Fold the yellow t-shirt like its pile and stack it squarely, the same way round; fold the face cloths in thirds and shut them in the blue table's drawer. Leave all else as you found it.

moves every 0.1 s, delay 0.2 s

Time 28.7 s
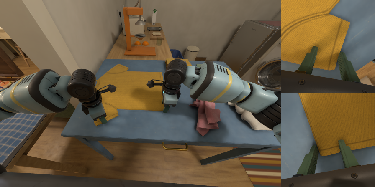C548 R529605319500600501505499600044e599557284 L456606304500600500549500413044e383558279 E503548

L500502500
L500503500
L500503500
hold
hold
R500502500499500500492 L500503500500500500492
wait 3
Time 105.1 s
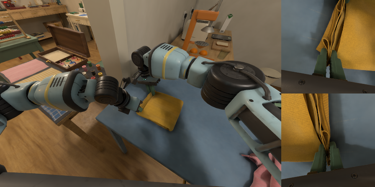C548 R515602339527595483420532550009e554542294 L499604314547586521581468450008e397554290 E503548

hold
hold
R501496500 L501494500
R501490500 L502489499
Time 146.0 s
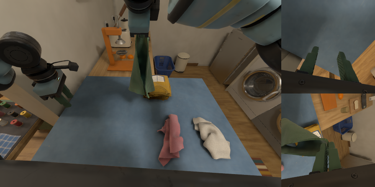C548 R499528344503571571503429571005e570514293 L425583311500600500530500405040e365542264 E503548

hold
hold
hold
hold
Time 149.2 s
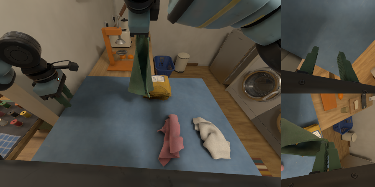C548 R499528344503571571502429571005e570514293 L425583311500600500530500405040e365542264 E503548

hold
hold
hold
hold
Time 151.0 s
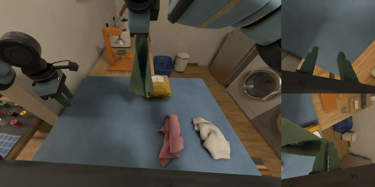C548 R499528344503571571502429571005e570514293 L425583311500600500530500405040e365542264 E503548

B497505501
B494511501
B490519502
B486526502
B484530503
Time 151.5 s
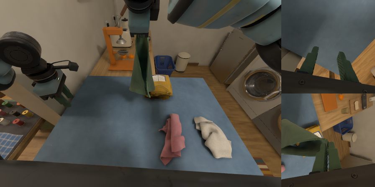C548 R499528344503571570503430571005e571514293 L424583311500600500530500405040e365542264 E503548

B483531503
B484529503
B486525502
B489520501
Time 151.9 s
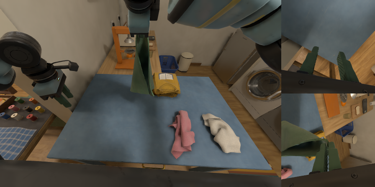C548 R499528344503571571502429571005e572514293 L425583311500600500530500405040e367542265 E503548

B493513501
hold
hold
hold
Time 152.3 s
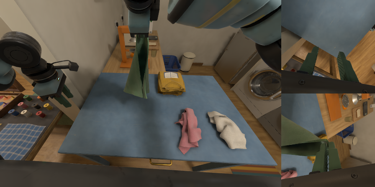C548 R499528344503571571502429571005e571514293 L425583311501600500530500405040e366542265 E503548

hold
hold
L499500500
hold
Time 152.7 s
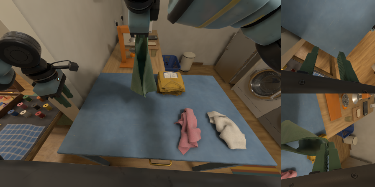C548 R499528344503571571503429571005e570514293 L425583311500600500530500405040e364542264 E503548

hold
hold
hold
hold
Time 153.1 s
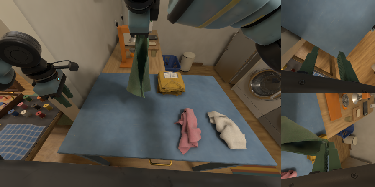C548 R499528344503571570503429571005e570514293 L425583311500600500530500405040e365542264 E503548

hold
hold
hold
hold
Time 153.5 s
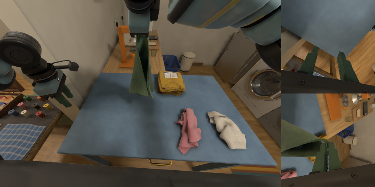C548 R499528344503571571503429571005e570514293 L425583311500600500530500405040e365542264 E503548

hold
hold
hold
hold
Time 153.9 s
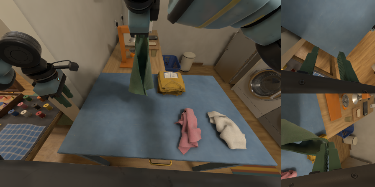C548 R499528344503571571502429571005e570514293 L425583311500600500530500405040e365542264 E503548

hold
R496502500497505505500
R492503500495510510500
R490504501494511512500
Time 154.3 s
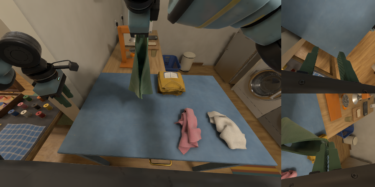C548 R499528344503571570504430571005e570514293 L425583311500600500530500405040e365542264 E503548

R491504501494512513500
R491504500494512513500
R491503500494511512500
R490503500494511512500
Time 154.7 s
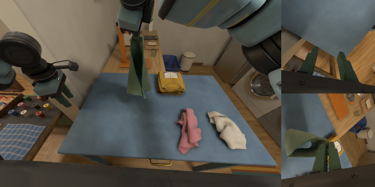C548 R495529344501578563529440574005e565516294 L425583311500600500530500405040e365542264 E503548

R490503501494511512500
R490503501494511512500
R490504500494512513500
R490504500494512513500
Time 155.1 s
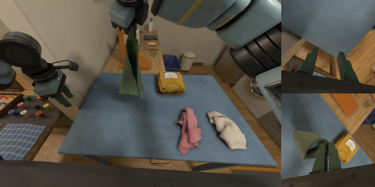C548 R490531344496583555552455573005e561518295 L425583311500600500530500405040e365542264 E503548

R490503501494511512500
R490503501494511512500
R490503501494511512500
R490502501494511512500
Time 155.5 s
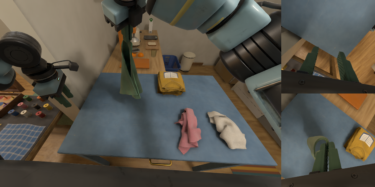C548 R486532344490587549569471566005e557521295 L425583311500600500530500405040e365542264 E503548

R490502501494512512500
R490503501494512513500
R490503501494511513500e500505501
R490503501494511512500
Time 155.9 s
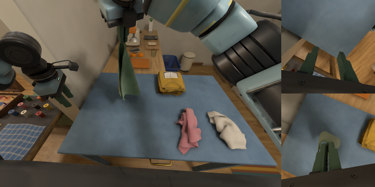C548 R481534345480588542585494552005e555524296 L425583311500600500530500405040e365542264 E503548

R490502501494511512500
R489503501494511512500
R489502501494512512500
R490502501494512512500
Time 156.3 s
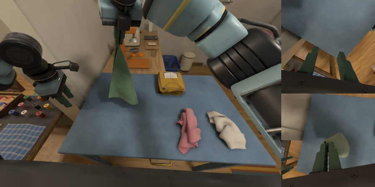C548 R477535345471588538592515537005e554527296 L425583312500600500530500405040e365542264 E503548

R492503501495511512500
R498509500495507506500
R506515499496503500500
R510518499496502498500
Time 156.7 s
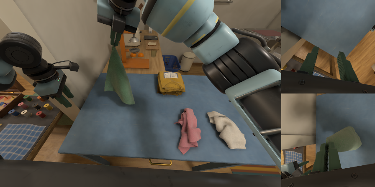C548 R473537345462585536592533519005e553531297 L425583312500600500530500405040e365542264 E503548

R511519499496502498500
R510518498496502497500
R509518498496502497500
R510518499496502497500
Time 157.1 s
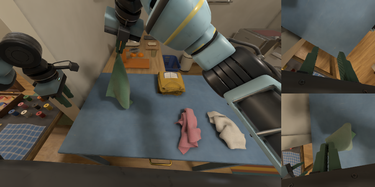C548 R477544345465588532594532514005e555536298 L425583312500600500530500405040e365542264 E503548

R510518499496502497500
R505510499
R501503499
hold
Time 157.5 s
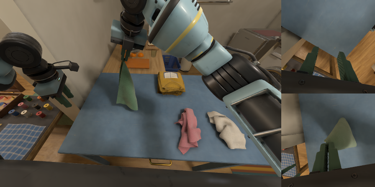C548 R481552345470591528595528509004e558540298 L425583312500600500530500405040e365542264 E503548

hold
hold
hold
R501500500
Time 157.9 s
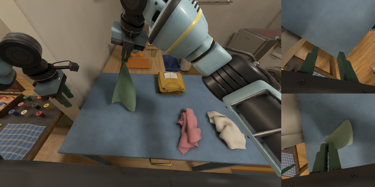C548 R481552344470591528596528509004e558540298 L425583312500600500530500405040e365542264 E503548

hold
hold
hold
hold
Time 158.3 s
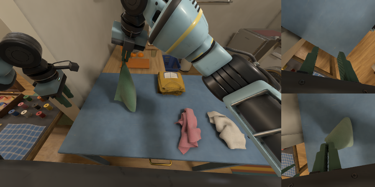C548 R481552344470591528596528509004e558540298 L425583312500600500530500405040e365542264 E503548

hold
hold
R508509500499501498500
R515519500497501496500
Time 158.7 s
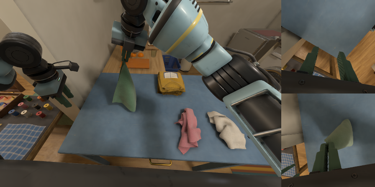C548 R481552344470591528596528509004e558540298 L425583312500600500530500405040e365542264 E503548

R518523500497501496500
R518522499497501496500e513508501
R519521499497502495500
R518520499497501495500
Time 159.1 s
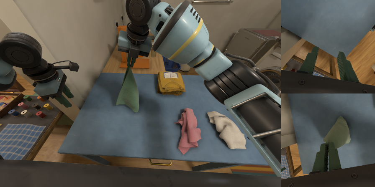C548 R486559344475593525597524507004e561544298 L425583312500600500530500405040e365542264 E503548

R518521499496501495500
R518523499496501495500
R518522500497502495500
R517521499497502495500
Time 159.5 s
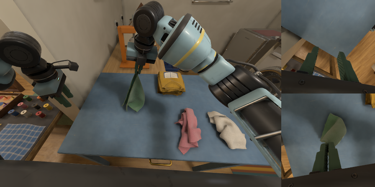C548 R496569344483596520599517504004e567547298 L425583311500600500530500405040e365542264 E503548

R518521499497501495500
R518521499497501496500
R518520499496501497500e514503498
R518518499496501497500e516497498
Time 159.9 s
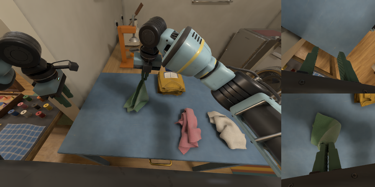C548 R504579344491598517600509501004e571552298 L425583311500600500530500405040e365542264 E503548

R518517499497501498500e515500497
R517518499497500499500
R518518499496500499500
R518518499496500498500
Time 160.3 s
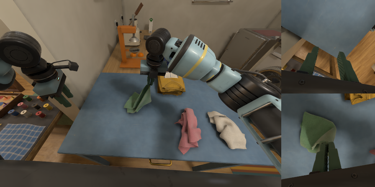C548 R512587343494599512600506499004e577553297 L425583311500600500530500405040e365542264 E503548

R518518499497501498500
R517518498497501498500
R518517498497500498500
R518517499496500498500
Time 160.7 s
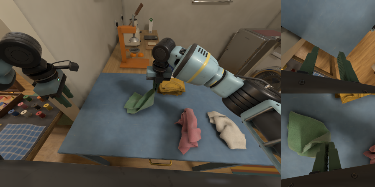C548 R519595343497600506600503498004e582557295 L425583311500600500530500405040e365542264 E503548

R518518499496500498500
R518518499497500498500
R520515499
R522513498
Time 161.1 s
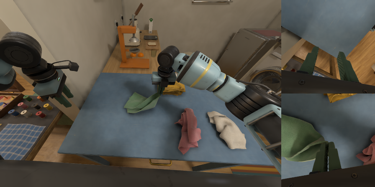C548 R527603342500600501600500499004e586561293 L425583311500600500530500405040e365542264 E503548

R522513498
R522512499
R523512499e518503492
R523512499e517502492
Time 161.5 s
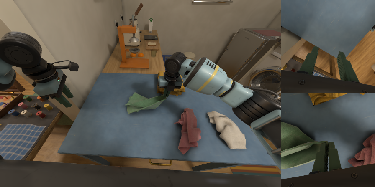C548 R535608342500600500600500498004e592564290 L425583311500600500530500405040e365542264 E503548

R523512498e516503491
R521512498
R513508499
hold
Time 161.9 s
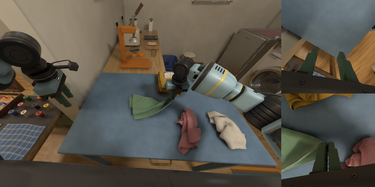C548 R547614341500600500600500498004e600565286 L425583311500600500530500405040e365542264 E503548

hold
hold
hold
L514508502
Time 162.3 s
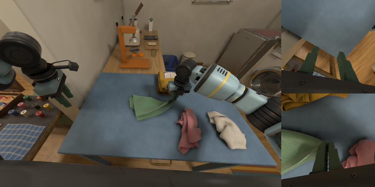C548 R549616341500600500600500498004e602566285 L425583311500600500530500405040e365542264 E503548

L528516505500499500497
L533519506
L533519506500498500500
L533519505
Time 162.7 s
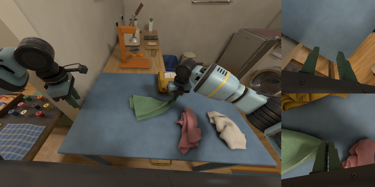C548 R549616341500600500600500498004e602566285 L431586312500600500531500405037e368544269 E503548

L532519505500499500500
L532518506500499500500e522506522
L533519505500499500497
L533519505500499500500
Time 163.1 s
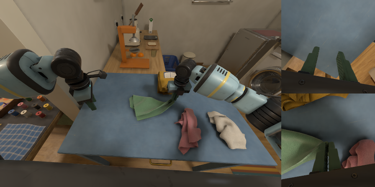C548 R549616341500600500600500498004e602566285 L447596315500600500533500406037e377548280 E503548

L533519505500498500500
L532518505
L531518505
L529517505
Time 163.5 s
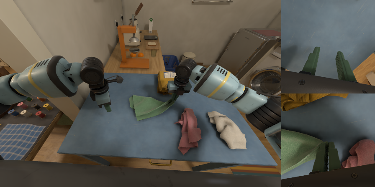C548 R549615341500600500600500498004e602566285 L462604317500600500535500406034e388552289 E503548

L526515504
L524514503
L524514503e521505509
L524514503e521504508
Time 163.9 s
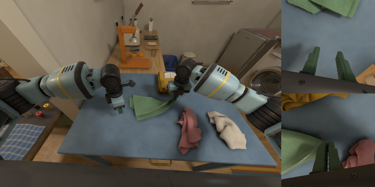C548 R549615341500600500600500498004e602566285 L473611319500600500535500406034e399556295 E503548

L524513503501499500500
L524514503
L522513503
L514507502
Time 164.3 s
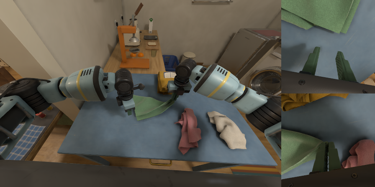C548 R549615341500600500600500498004e602566285 L485618320499600500536500407034e409559299 E503548

hold
hold
L499500500
hold
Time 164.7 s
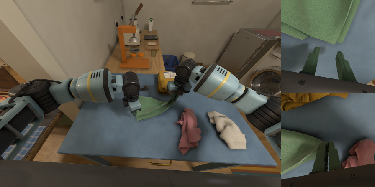C548 R549616341500600500600500498004e602566285 L490621321499600500536500407034e415561300 E503548

L500501500501501500500
L502502500506502502500
L504504500512503504503
L506505500515504504500
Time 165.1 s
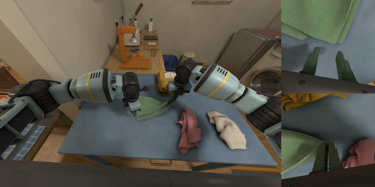C548 R549616341500600500600500498004e602566285 L490621321500600501535501406034e415561300 E503548

L506505500515504505500
L506504500515504505500
L506503500515504505500
L506503500515504505500
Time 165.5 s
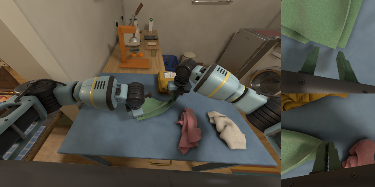C548 R549616341500600500600500498004e602566285 L492623321493597524529525407037e419561301 E503548

L505504500514503504503e514498503
L503505500509502502500
R500500500 L501506500503501501500
L500507500
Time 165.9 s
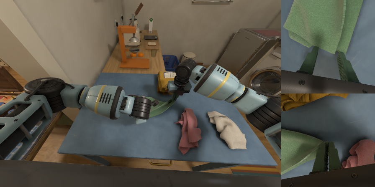C548 R549615341500600500600500498004e602566285 L495624320489589545522546414040e424561302 E503548

L499507501
L500506501
L500505501500500500496
L500504501
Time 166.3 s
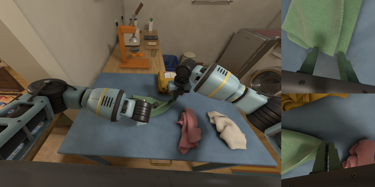C548 R549615341500600500600500498004e602566285 L495627321489588545521547414040e425562302 E503548

L499502502500500500496
L499500503
L499500503500500500497
L499500502
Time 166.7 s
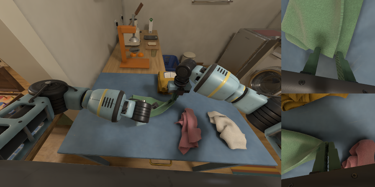C548 R549615341500600500600500498004e602566284 L495628321489588545521547414033e425563302 E503548

L499500502500500500495
L500500502
L500500502500500500495
L500501501
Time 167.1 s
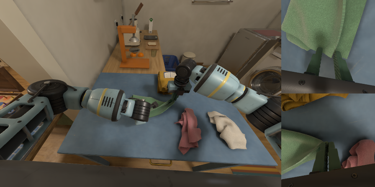C548 R549615341500600500600500498004e602566285 L494629322489588545521547414025e425563302 E503548

L500501501500500500495
hold
L500500501500500500495
hold
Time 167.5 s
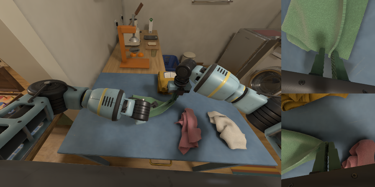C548 R549615341500600500600500498004e602566284 L494629323489588545521547414015e425563302 E503548

L499501501500500500497
L499501502
L500501501500500500495
L500500501
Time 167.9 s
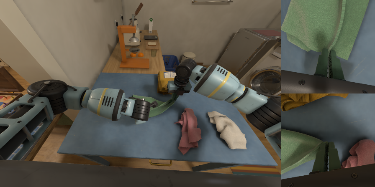C548 R549615341500600500600500498004e602566285 L494629323489588545521547414005e425563302 E503548

L500500501
hold
L500499500
hold
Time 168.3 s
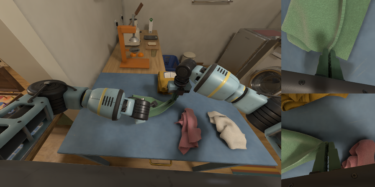C548 R549615341500600500600500498004e602566285 L494629324489588545521547414002e424563302 E503548

L500498500
L500492501
L499486503
L499484503
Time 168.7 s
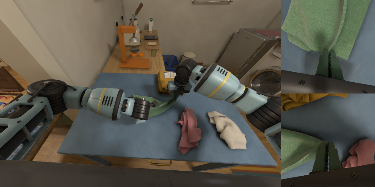C548 R549615341500600500600500498004e602566284 L494628324489588545521547414002e424562302 E503548

L499484502
L500484503
L500485503
L499491501
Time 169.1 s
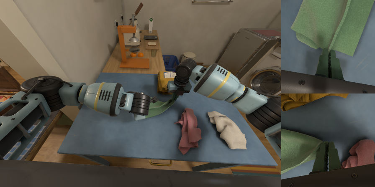C548 R549615341500600500600500498004e602566284 L494621325489588546521547414002e423559302 E503548

hold
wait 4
L501500501
hold
L501500500
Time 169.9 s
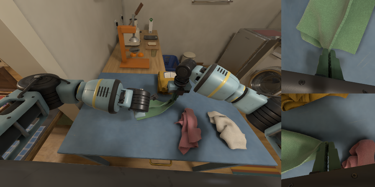C548 R549615341500600500600500498004e602566284 L494618326489588545521547414002e423557302 E503548

hold
hold
R497493501501494502500 L497492503500501499500
R494486502503487503500 L493485507499503498500e487487499
